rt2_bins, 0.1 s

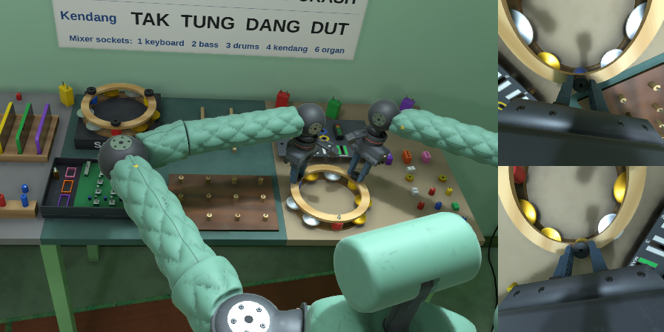R 776 -32 50, -14 15 -98, 72 70 0, 30. L 736 143 48, 0 0 -100, -84 54 0, 28. Base. Camera -487 271 1166, 74 1 -67, 10 -99 10

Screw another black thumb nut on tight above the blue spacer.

0 128 128 128 128 128 128 192 127 128 128 128 128 89 195 128 128 128
